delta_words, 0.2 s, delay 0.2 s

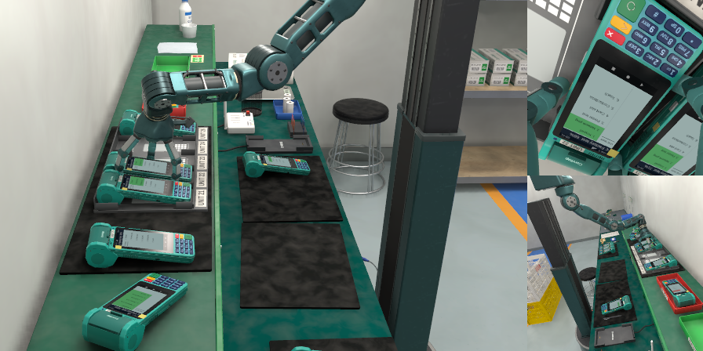R -258 679 1388, -18 98 1, 7 2 -100, 122, tips 0 -64 156, 62 36 153, -62 36 153. Base. Camera 906, 1 44 90, 100 -3 0

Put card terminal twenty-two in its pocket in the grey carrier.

R right 1 up 30 away 1 tipaway 0 open 1t500500501i499499499m498501499 B500500500
